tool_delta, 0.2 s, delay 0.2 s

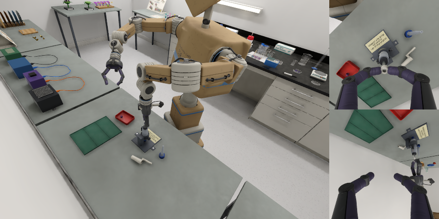R -241 529 758, 4 50 -86, 100 0 5, 46, tips 0 -32 146, 0 31 146. L -42 641 574, 0 100 0, 23 0 -97, 9, tips 0 14 129, 0 -12 130. Base. Camera 808, 6 68 73, 100 -9 0

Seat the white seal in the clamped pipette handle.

R500500500500500500501t500500499i500499500 L500500507500500500491t500495497i500511495 B500500500
